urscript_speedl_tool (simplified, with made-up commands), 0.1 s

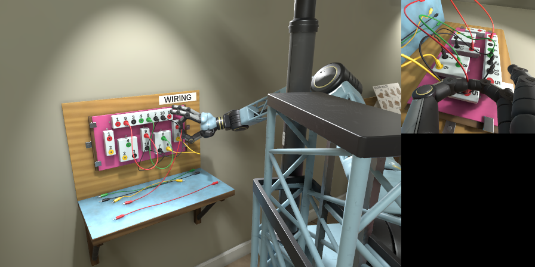R -105 339 1198, -99 14 3, -14 -99 -10, 0, tips 0 -11 155, 30 95 176, 0 6 157, -30 98 174. Base. Camera 1342, 0 29 96, 100 1 0

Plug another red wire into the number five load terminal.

speedl(in_tool([0.012, -0.002, -0.016, 0.00, 0.00, 0.00]), a=5)
rq_move(255)
set_thumb([0.000, -0.056, 0.029])
set_index([0.000, 0.074, -0.042])
set_middle([0.000, 0.070, 0.050])
set_ring([0.000, 0.069, -0.034])
set_base([0.000, 0.000, 0.00])
